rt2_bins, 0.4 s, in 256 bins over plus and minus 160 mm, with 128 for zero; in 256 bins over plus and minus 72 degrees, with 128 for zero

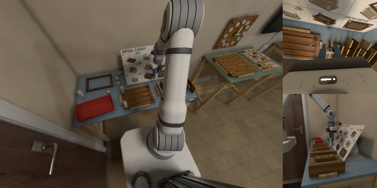R 551 -141 133, -1 0 -100, 25 -97 0, 24. Base. Camera -7 132 738, 54 -15 -83, -26 -97 0

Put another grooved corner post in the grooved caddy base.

0 102 140 138 128 128 155 255 128 128 128
